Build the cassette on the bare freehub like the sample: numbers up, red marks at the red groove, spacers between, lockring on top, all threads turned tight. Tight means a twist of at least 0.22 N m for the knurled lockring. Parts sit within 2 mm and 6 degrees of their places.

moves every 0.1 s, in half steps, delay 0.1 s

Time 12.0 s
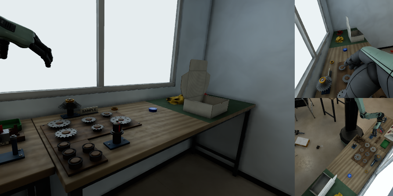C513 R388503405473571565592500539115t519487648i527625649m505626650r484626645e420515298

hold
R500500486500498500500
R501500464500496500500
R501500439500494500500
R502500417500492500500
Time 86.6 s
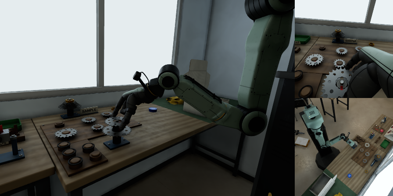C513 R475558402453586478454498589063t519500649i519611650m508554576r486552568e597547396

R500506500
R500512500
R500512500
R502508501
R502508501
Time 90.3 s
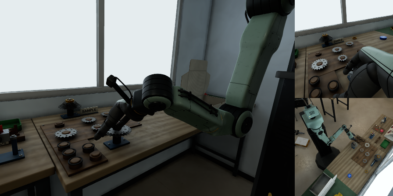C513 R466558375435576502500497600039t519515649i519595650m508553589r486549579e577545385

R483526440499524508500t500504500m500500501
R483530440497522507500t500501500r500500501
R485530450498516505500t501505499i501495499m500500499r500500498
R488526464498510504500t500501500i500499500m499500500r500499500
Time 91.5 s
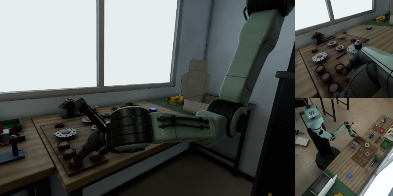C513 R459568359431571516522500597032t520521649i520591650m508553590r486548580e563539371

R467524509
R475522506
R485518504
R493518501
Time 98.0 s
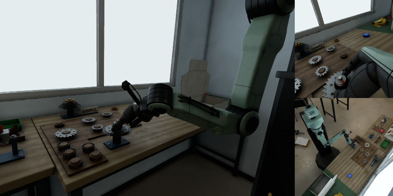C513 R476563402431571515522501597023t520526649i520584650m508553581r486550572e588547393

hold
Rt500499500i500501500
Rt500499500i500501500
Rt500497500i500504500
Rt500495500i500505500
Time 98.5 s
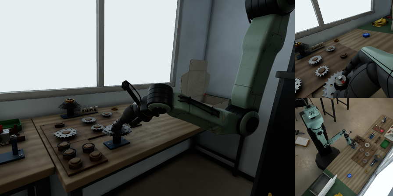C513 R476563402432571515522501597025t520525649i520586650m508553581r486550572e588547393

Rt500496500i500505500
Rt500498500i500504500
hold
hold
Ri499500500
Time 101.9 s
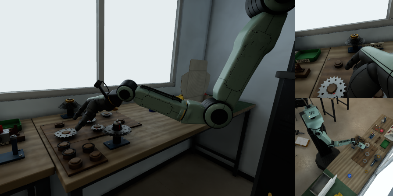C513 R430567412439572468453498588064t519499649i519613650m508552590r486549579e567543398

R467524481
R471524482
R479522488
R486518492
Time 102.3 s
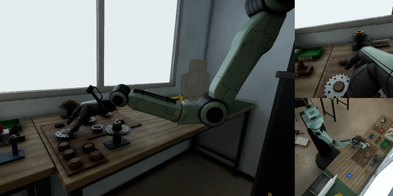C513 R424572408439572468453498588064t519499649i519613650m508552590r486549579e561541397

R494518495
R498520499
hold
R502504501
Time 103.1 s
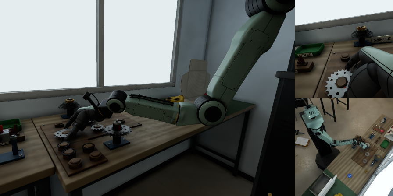C513 R422577407439572468453498588064t519500649i519613650m508552590r486549579e560541397

Rt500501500i500499500
Rt500504500i500496500m500500498r500500499
Rt501505500i501494500m500499496r500500496
Rt501507500
Rt500507500i500493500m500500496r500500496
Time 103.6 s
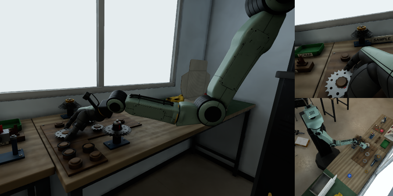C513 R422577407439572468453498588054t519506649i519606650m508552588r486549578e560541397

Rt500508500i500493500m500500496r500500497
Rm500500496r500500497
Rt501508500i501492500m500500496r500501497
Rt501509500i501493500m500500496r500501497
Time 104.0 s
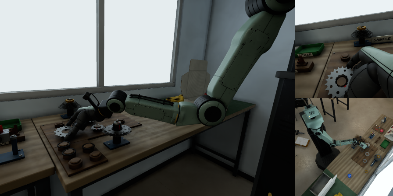C513 R422577407439572468453498588050t519508649i519603650m508552583r486549573e560541397

hold
R500492500t500508500m500501498r500501498
R500478500
R504460500500502500500
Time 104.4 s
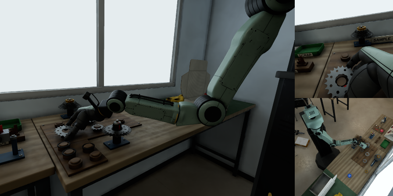C513 R422576407439572468453498588049t519509649i520602649m508552579r486550570e560541397

R512444499500504500500
R528434495500510500500
R550428492500516500500
R570436490500520500500
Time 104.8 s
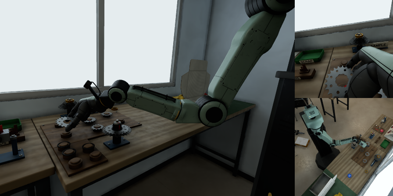C513 R425565407437572471456498590050t519509649i520602649m508553578r486550569e561541396

R586454488500524500500t501507500i500495501
R596474486500528500500
R599486485501528498500
R601492484501528498500t501508500i500493500
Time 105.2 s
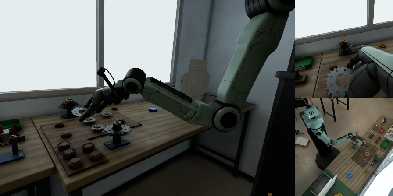C513 R443554405433572483474498596050t519509649i520603650m508553578r486550569e573545394

R601494484500528500500
R593498487500526500500
R577502489501522498500
R561508492499518497500m500501499
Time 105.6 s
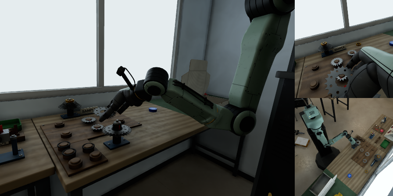C513 R465552403430572497494498600050t520508649i519602650m508553578r486550569e586547393

R545514494499512497500
R528522495501508498500
R512528499
R503526499
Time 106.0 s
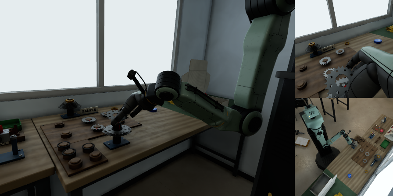C513 R475555401431572504505498600050t520508649i519602650m508554578r486550569e592547395

hold
hold
hold
hold
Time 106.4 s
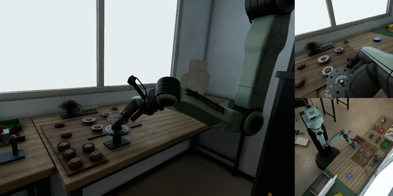C513 R476558401431572505505498600050t520508649i519602650m508554578r486550569e593547395

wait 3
R500500500498500499500
R500500500496500498500
R500500500496500498500
R500498500497500497500t499508500i501494500
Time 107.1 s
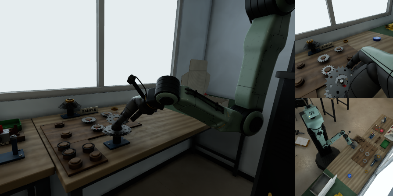C513 R476558401432573503505500600050t520508649i519602650m508554578r486550569e593547395

R500498500497500497500
R500500500497498497500
R500500500497498497500
R499500502497500497500
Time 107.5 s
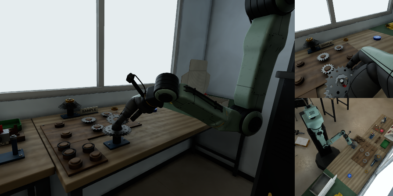C513 R476558401434575501504502600050t518508649i520602650m508554578r486550569e592547395

R499500502495500498500
R500500500495500498500
R500498500497500497500
R500498500497500497500
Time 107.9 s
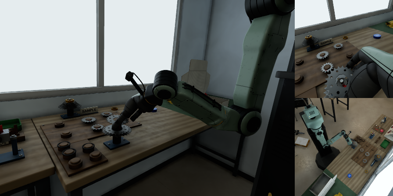C513 R476558401435576499504505600050t518509649i520602650m508554578r486550569e591547394

R500500500497500497500
R500500500497500497500
R500500500496500498500t501508500
R500498500496498498500
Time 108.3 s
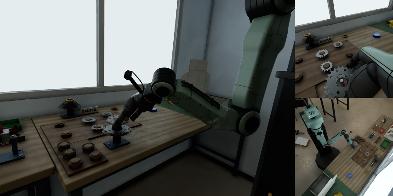C513 R475559401437578497504507600050t518509649i520602650m508554578r486550569e589547394

R499498502497498497500
R499500502497500497500
R500502500497500497500
R500500500497500497500
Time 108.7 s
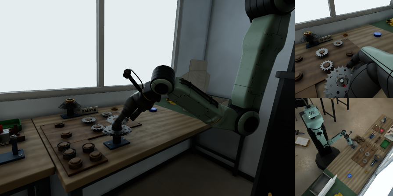C513 R475559401439579494504510599050t519508649i520602650m508554578r486550569e588547394

R500498500497500497500
R500500500496500498500
R500506500
R500512500
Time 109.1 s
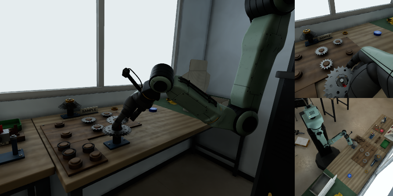C513 R475559401440580493504512599050t519508649i520602650m508554578r486550569e587547394

R500512500t502508500
R500510500
R500506500
hold
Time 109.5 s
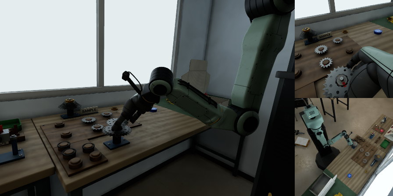C513 R475561401440580492504512599050t520508649i520602650m508554578r486550569e588547394

hold
R502500501
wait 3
R500504500
R500506500
hold
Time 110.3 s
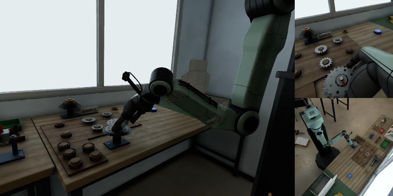C513 R475562401440580493504512599050t520508649i520602650m508554578r486550569e589547394

R500502500t500506500i500496500
Rt500502500i500499500
Rt500499500i500501500
hold
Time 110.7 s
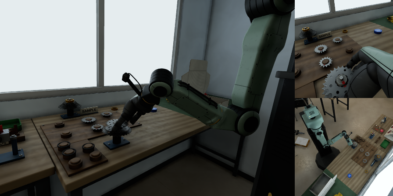C513 R475562401440580493504512599051t520508649i520602649m508554578r486550569e589547394

Rt500499500i500501500
Ri500501500
Rt501497500i500503500
Rt500494500i499508500m500499503r500499503
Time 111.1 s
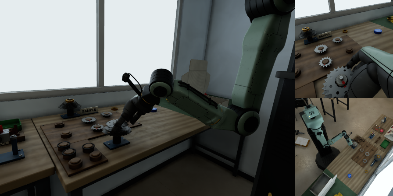C513 R475562401440580493504512599053t520506649i520603649m508554578r486550569e589547394

Rt500493500i500512500m500499507r500499506
Rt499496500i499509500m500499509r500499507
Ri500505500m500500507r500499506
Ri500499500m500500505r500499504
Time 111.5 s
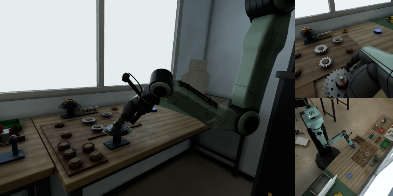C513 R475563401440580493504512599065t520500649i520615650m508553584r486549575e589547394

Ri500497500
Rr500500502
hold
Ri500499500m500500501
hold
Ri500498501
hold
R500496500
R501478498
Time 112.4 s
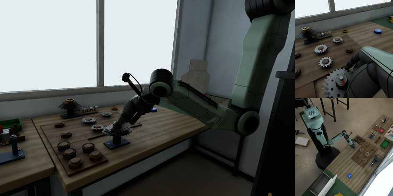C513 R475562401440580493504512599064t519500649i519612650m508553590r486549580e589547394

R497458497
R481450489502500501500i500501499
R463454481505500504500t500502500
R447476472506500505500t500506500i500497500
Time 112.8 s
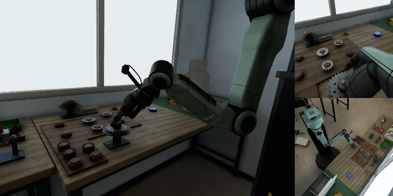C513 R474555400440580493504512599063t519500649i519611650m508553590r486549580e584547393

R439500466506502505500t500509500i500493500
R439514466508502506500t500511500i500490500
R439522464507500508500t500511500i500490500
R442526467506500507500t500511500i500490500
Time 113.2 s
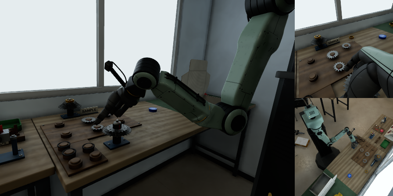C513 R461553393437578498505506600051t519508649i520605650m508553590r486549580e573545388

R444530468506500505500t500509500i500489500
R446536469505500504500t500502500i500496500m500500499r500500499
R451538473504500506500t500498500m499500500r501500500
R462536478t500501500i500498500r501500500
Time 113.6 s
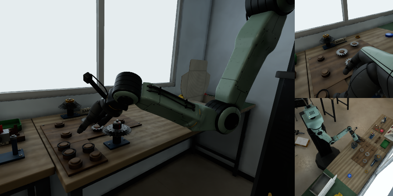C513 R448560386434575502505502600035t519519649i520593650m508553590r486549580e564542384

R473530486501500503500t500501500i500498500r500500501
R485516493t500505500i500494500m500500498r499500498
Rt500502500i500499500m501500500r499500500
Rt500502500i500498500
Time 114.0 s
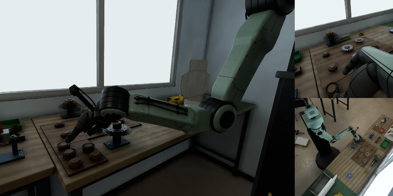C513 R441566383432573503505500600034t519519649i520592650m507552589r487549580e560540381

Ri500501500
hold
hold
R485510500
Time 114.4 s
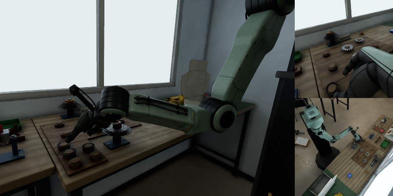C513 R441566383432573503505500600031t519521649i520591650m508552589r486548580e560540381

R469520501
R464524501
R466524502
R475520502
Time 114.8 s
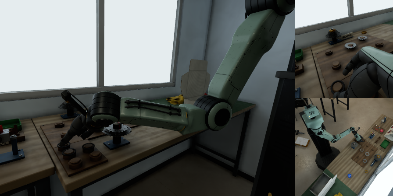C513 R435571383432574503505500600032t519521649i520591650m508552589r486548580e556538381

R487518501
R494518499
R498518499
R500512500
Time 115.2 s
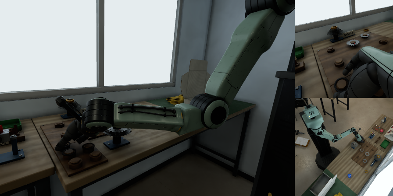C513 R432575383432573503505500600032t519521649i520591650m508552589r486548580e552537380

R500504500
hold
Rt501502500i500498500
Rt501505500i500495500
Rt500508500i500492500
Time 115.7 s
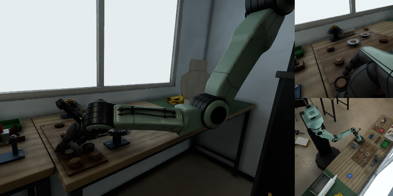C513 R431576383432573503505501600030t519522649i520590650m508552589r486548580e552537380

Rt500502500i500499500
Rt500504499i500496499m500500498r500500498
Rm500500496r500500496
Rt500504499i500495499
Rm500500496r500500496
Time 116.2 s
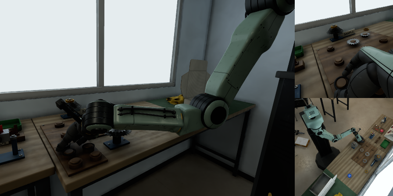C513 R432576383432573503505501600023t520527648i520586650m508553587r486549578e552537380

Rm500500496r500501497
Rr500501497
Rm500500498
hold
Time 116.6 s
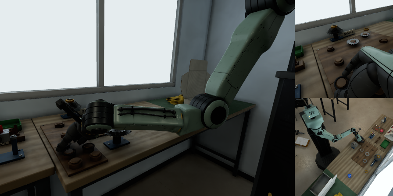C513 R432576383432573503505501600023t520527648i520585650m508553582r486549573e552537380

hold
R499484502
R501466503
R509446504
R518434508
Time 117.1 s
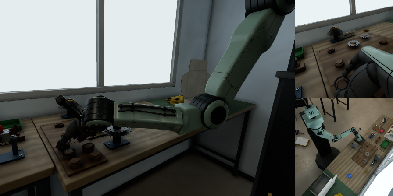C513 R431572383432573503505500600023t520527648i520585650m508553582r486550573e552537380

R539426515
R563430526501500498500
R581450534
R592470539
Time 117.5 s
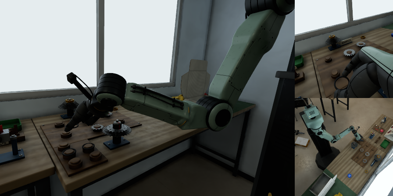C513 R440557387433574503504500600023t520527648i520585650m508553582r486550573e558540382

R597482542
R597490542
R587498537501500498500
R573504533
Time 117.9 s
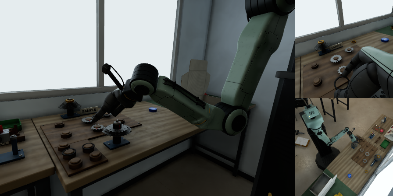C513 R461552396433574503504500600023t520527648i520585650m508553582r486550573e576545389

R555510525
R539516515
R522524510501502498500
R509530504
